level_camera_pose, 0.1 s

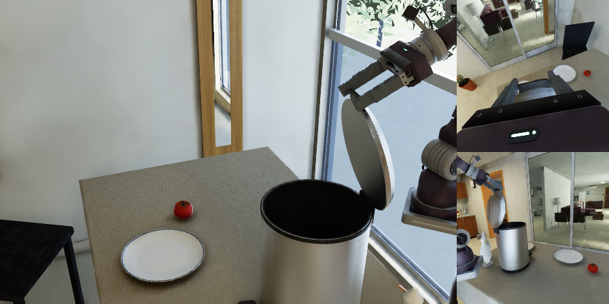R 244 352 929, -84 53 -11, -13 0 99, 74. Camera 1703, -1 45 89, 100 2 0
R561588482416553489487500599074

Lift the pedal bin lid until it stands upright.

R573586484411544489487500599069
